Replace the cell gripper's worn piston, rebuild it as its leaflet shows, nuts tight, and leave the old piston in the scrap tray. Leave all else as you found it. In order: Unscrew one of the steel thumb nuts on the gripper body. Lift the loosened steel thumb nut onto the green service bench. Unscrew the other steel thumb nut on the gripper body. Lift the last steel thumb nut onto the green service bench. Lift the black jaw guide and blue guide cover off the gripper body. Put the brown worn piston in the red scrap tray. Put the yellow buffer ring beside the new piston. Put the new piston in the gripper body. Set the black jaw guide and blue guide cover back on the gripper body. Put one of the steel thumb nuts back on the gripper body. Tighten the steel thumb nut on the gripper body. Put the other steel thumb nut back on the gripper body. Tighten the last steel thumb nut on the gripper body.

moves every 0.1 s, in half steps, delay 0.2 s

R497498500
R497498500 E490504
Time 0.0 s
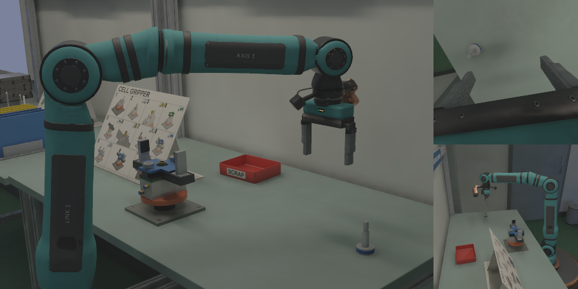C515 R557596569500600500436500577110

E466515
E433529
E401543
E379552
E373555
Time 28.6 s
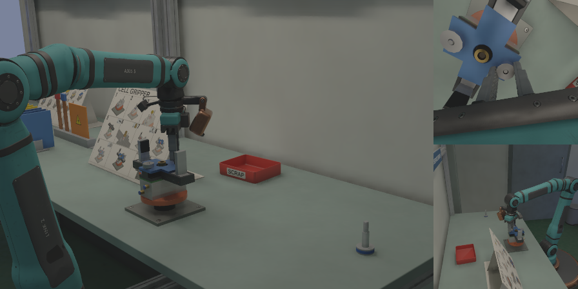C515 R464610629500600500499500600027

R499498497500368500500
R498498499500368500500
R499498499500370500500
R499498498500368500500
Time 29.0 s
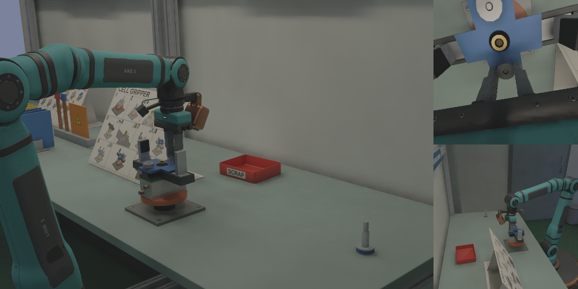C515 R464610629500600500428500569027

R499498498500368500500
R500498498500368500500
R500498498500370500500
R500498498500370500500
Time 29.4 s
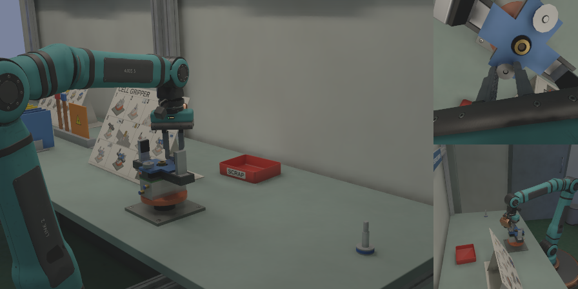C515 R464609629500600500400500495027

R499498497500370500500
R498498499500368500500
R499498499500368500500
R499498498500368500500
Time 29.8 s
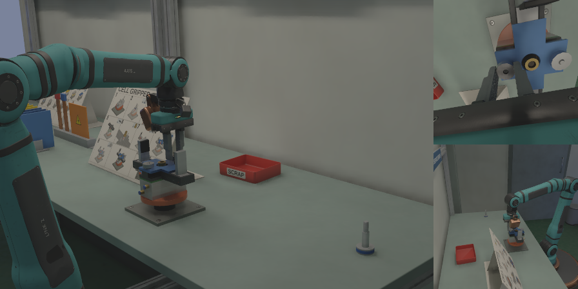C515 R464609629500600500434500425027

R499498498500370500500
R500498498500370500500
R500498498500368500500
R499498498500392500500
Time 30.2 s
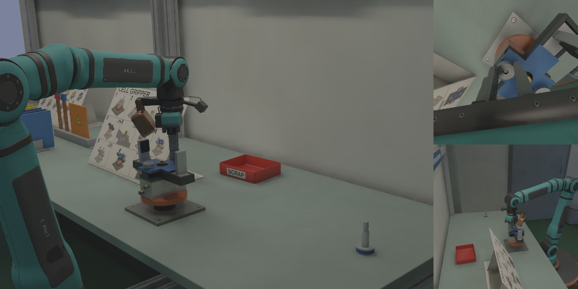C515 R464609629500600500508500400027

R498498499500436500500
R498498499500474500500
hold
hold
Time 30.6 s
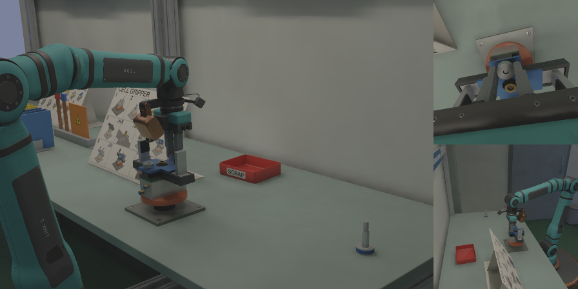C515 R464609629500600500568500426027

hold
R499498499500500500510
R499498499500500500507
hold
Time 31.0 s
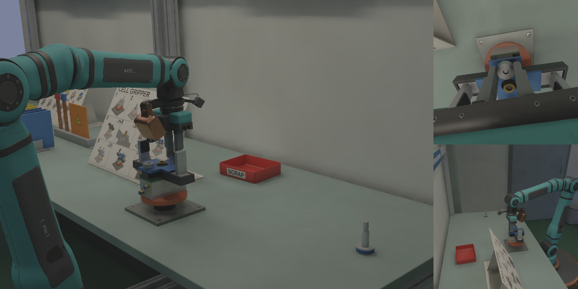C515 R464609629500600500570500428027

hold
R499498499500524500500
R499498499500568500500
R500498497500606500500
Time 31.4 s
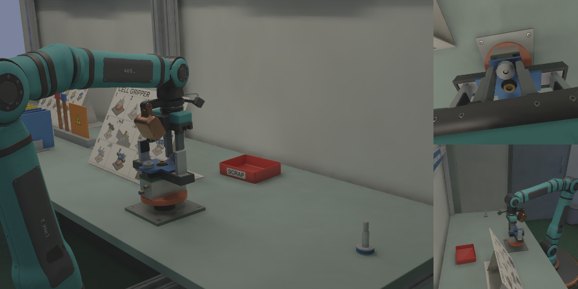C515 R464609629500600500570500428034

R500498497500626500500
R501498498500632500500
R498498500500632500500
R498498500500632500500
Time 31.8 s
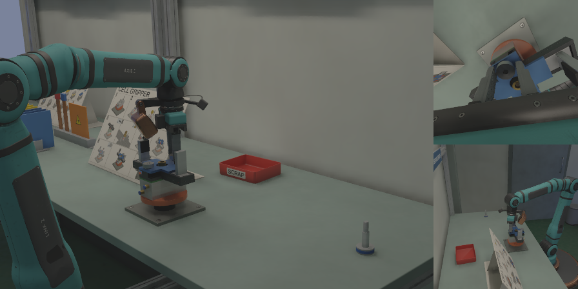C515 R464609629500600500524500403034

R498498498500632500500
R499498498502632499500
R499498498502632499500
R499498499501632499500
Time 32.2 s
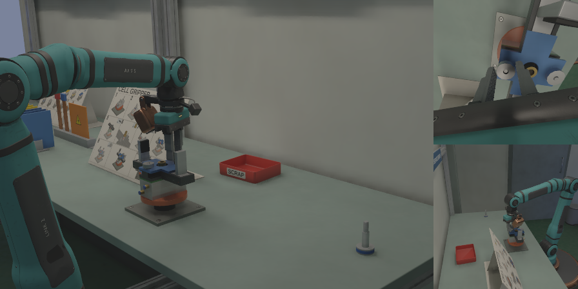C515 R464609629500600499446499416034

R498498499500632500500
R499498497500632500500
R498498498500632500500
R498498498500634500500
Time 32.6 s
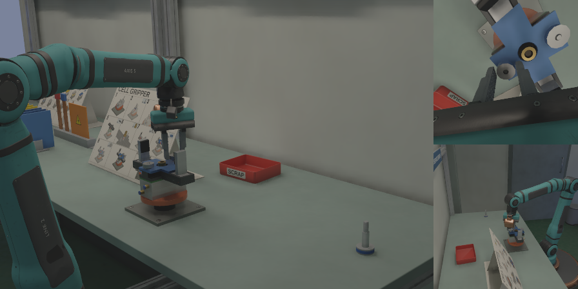C515 R464609629500600500402500481034

R498498498500634500500
R499498498499632498500
R499498498499632498500
R499498499500632500500
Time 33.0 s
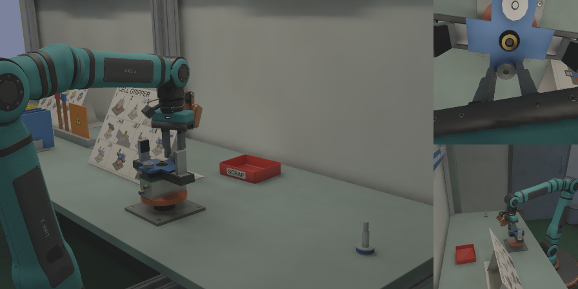C515 R464609629499600500419500559034

R498498499500632500500
R498498499500632500500
R500498500500632500500
R500498500500632500500
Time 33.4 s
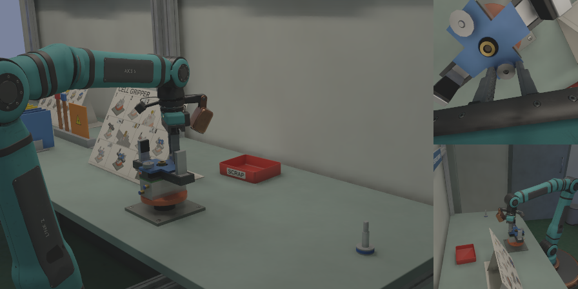C515 R464609629499600500487500599034

R499498498500612500500
R499498498499572498500
R499498498499534498466
hold
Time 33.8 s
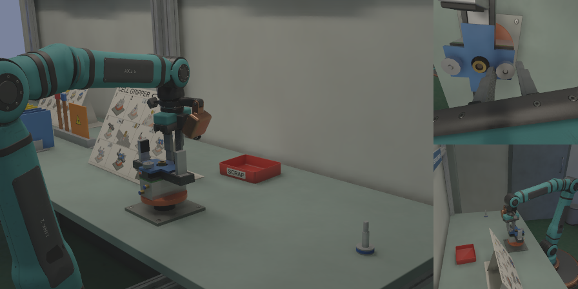C515 R464609629499600501561500580034

hold
hold
R499498499500478500500
R499498499500436500500
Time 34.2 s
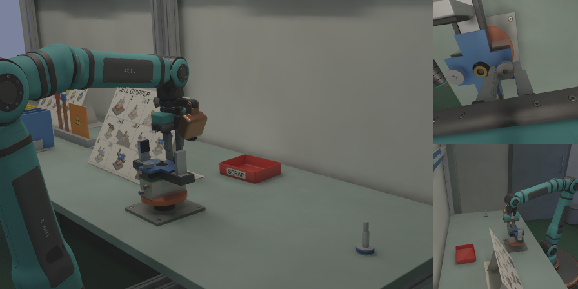C515 R464609629500600500572500569027

R499498499500398500500
R499498498500376500500
R497496499500370500500
R498496499500368500500
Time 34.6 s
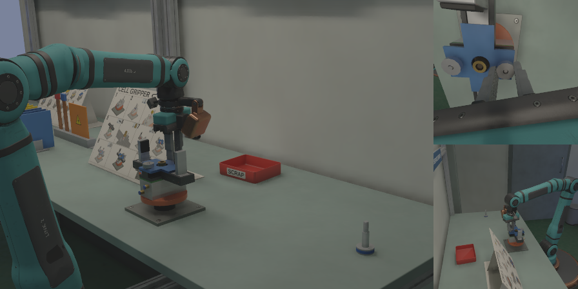C515 R464609629500600500547500588027

R498496498500366500500
R498496498500366500500
R499496497500366500500
R499496497500368500500
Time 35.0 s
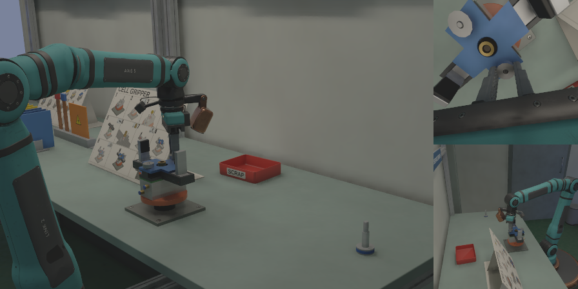C515 R464609629500600500469500595027

R499496499500368500500
R499496498500368500500
R499496498500366500500
R500494498500366500500
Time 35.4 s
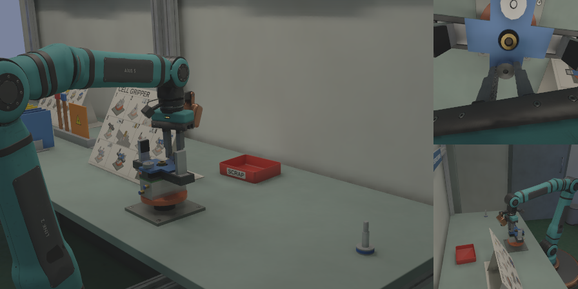C515 R464609629500600500409500542027

R500494498500368500500
R498494498500368500500
R499494497500368500500
R499494497500366500500
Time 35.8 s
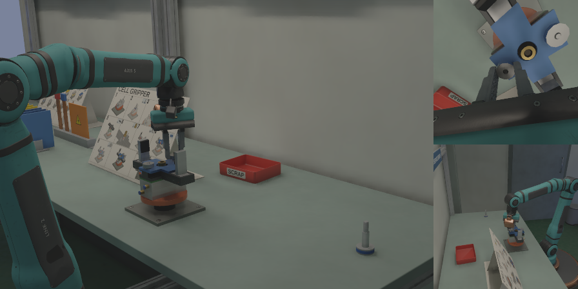C515 R464609629500600500407500463027

R500494497500368500500
R501494497500368500500
R501494497500388500500
R500496498500430500500
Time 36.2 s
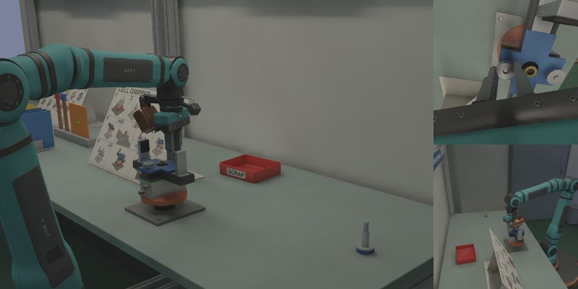C515 R464609629500600500463500407027

hold
hold
hold
hold
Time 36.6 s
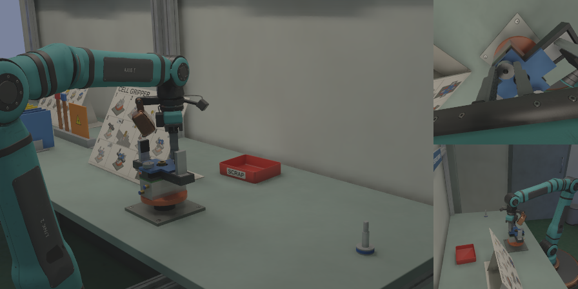C515 R464609629500600500513500401027

R500482500
R500464500500502498500
R502444502500516498500
R505438507500538498500
R512454517500568500500
